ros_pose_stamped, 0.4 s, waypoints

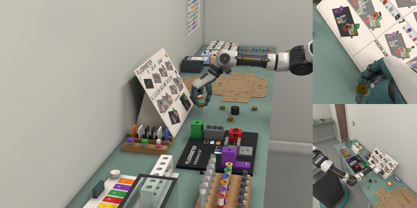R 491 -549 38, 0 0 -100, 100 8 0, 17, tips 15 28 124, 24 60 125, 6 60 125, -10 40 62, -21 40 56. Base. Camera 793 1193 670, -6 -94 -34, -100 7 -3
pose: {position: {x: 0.4906, y: -0.5488, z: 0.0379}, orientation: {x: 0.677, y: 0.736, z: -0.002, w: 0.000}}
gripper: {position: 0.0171}
thumb: {thumb_x: 0.0151, thumb_y: 0.0280, thumb_z: 0.1241}
index: {index_x: 0.0241, index_y: 0.0602, index_z: 0.1255}
middle: {middle_x: 0.0062, middle_y: 0.0599, middle_z: 0.1252}
ring: {ring_x: -0.0100, ring_y: 0.0401, ring_z: 0.0619}
little: {little_x: -0.0209, little_y: 0.0396, little_z: 0.0557}
base: {forward: 0.0000, left: 0.0000, turn_left: 0.000}

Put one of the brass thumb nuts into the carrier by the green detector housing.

pose: {position: {x: 0.5090, y: -0.4755, z: 0.0384}, orientation: {x: 0.765, y: 0.644, z: 0.000, w: 0.000}}
gripper: {position: 0.0019}
thumb: {thumb_x: 0.0164, thumb_y: 0.0456, thumb_z: 0.1191}
index: {index_x: 0.0224, index_y: 0.0506, index_z: 0.1222}
middle: {middle_x: 0.0058, middle_y: 0.0525, middle_z: 0.1219}
ring: {ring_x: -0.0099, ring_y: 0.0405, ring_z: 0.0576}
little: {little_x: -0.0212, little_y: 0.0407, little_z: 0.0525}
base: {forward: -0.0001, left: 0.0001, turn_left: 0.000}
